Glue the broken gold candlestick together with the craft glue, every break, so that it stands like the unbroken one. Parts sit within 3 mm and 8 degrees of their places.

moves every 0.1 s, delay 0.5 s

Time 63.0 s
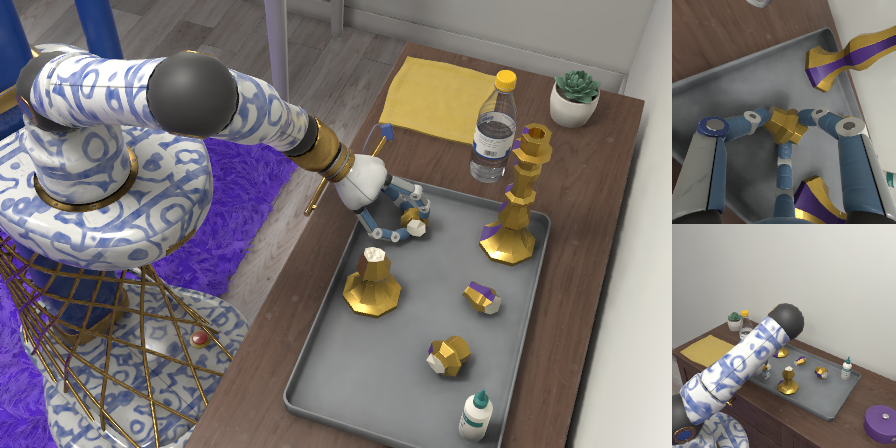C551 R530749456574566488513469406037t500472646i522513645m478514646e457645418

R498486500503500500500
R498473498508499500500
R496467493516499501500e459482476
R495468490523498501500i492493497m508491496
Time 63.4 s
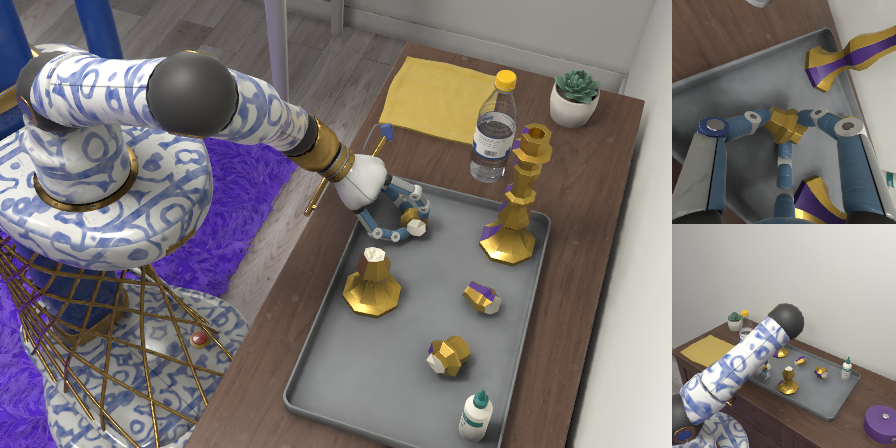C551 R530749456574566488513469406036t500473646i521513645m479513646e457645418

R494469487527498501500
R494470486529497501500
R494472486530496501500
R493474485530496501500
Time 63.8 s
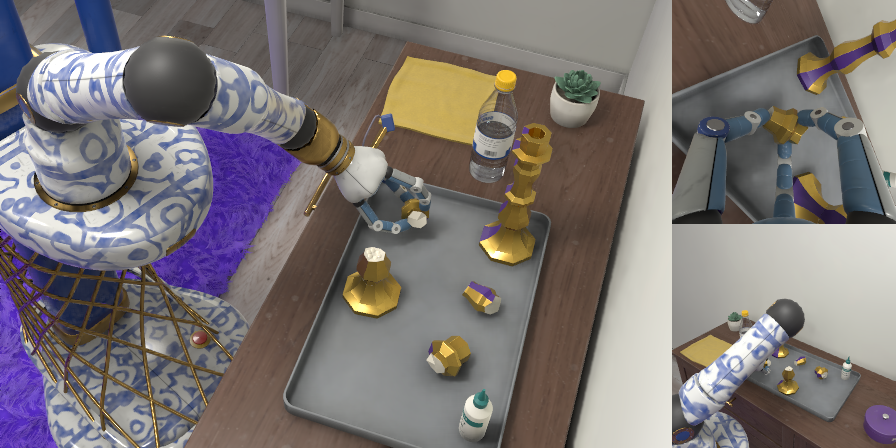C551 R530741455574567494513477404036t500473646i521513645m479513646e452640417

R493475485529496502500
R493477485529496502500t500511496i494494497m508490496
R493479485529495502500
R492482484529494502500
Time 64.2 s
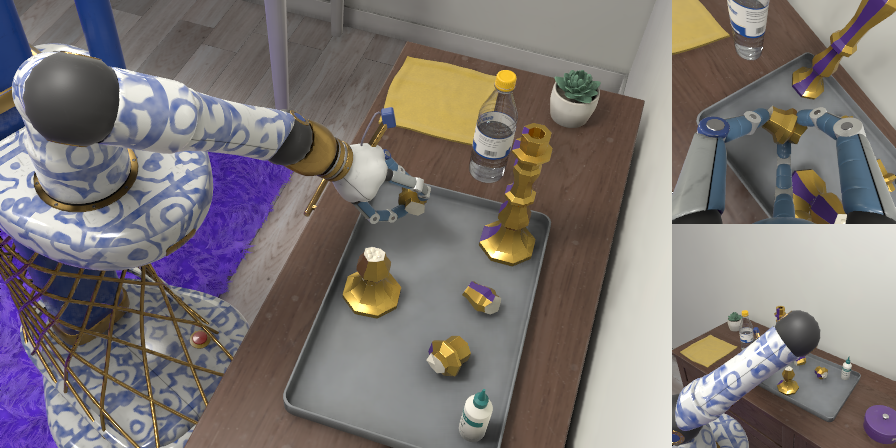C551 R527729450572566522516515402035t500472646i521512646m478513646e430635405

R492484483529493502500
R492487483528493503500
R492490482527492504500
R491493481527491505500
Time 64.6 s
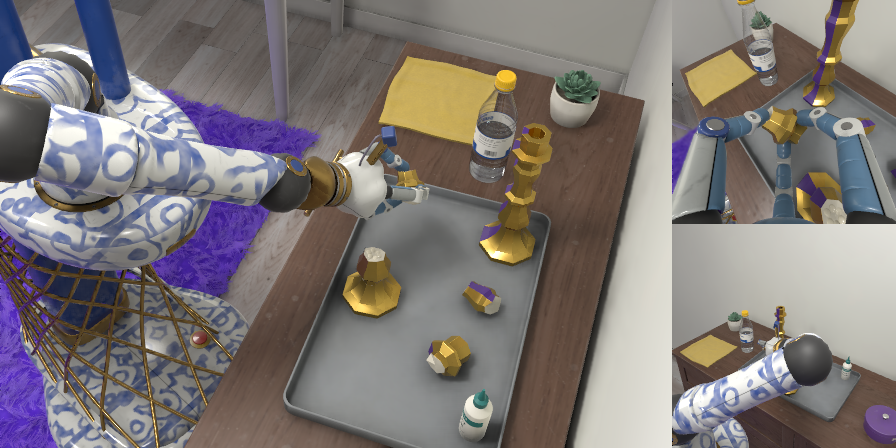C551 R525718445567554551520553418035t500472646i521512646m478512646e415639396

R490499479526489506500
R489506477525488508500
R488515476524487510500
R487523476522486512500
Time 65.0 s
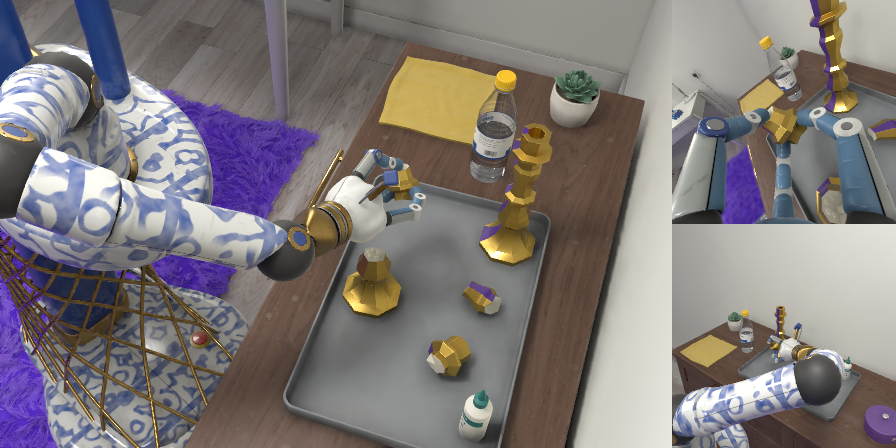C551 R522711438559531574522582448035t500472646i521512646m478512646e411647391

R489527481516488511500t500510496i495494497
R493525488510492508500
R495517495505496505500
R496511498503498503500
